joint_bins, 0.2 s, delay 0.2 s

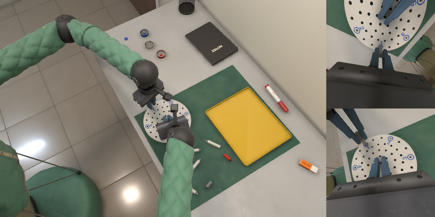R joints -65 131 54 110 136 -32 -50, 767 -129 24, 13 70 -70, 98 -18 0, 7. L joints 81 22 -73 100 84 -104 0, 740 -50 48, 0 -1 -100, -97 -24 1, 11. Torso joints 507. Camera 597 -501 934, 18 41 -89, 87 -49 -6

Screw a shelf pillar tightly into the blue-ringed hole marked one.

128 128 128 128 128 128 128 20 129 128 126 128 128 130 43 0 129
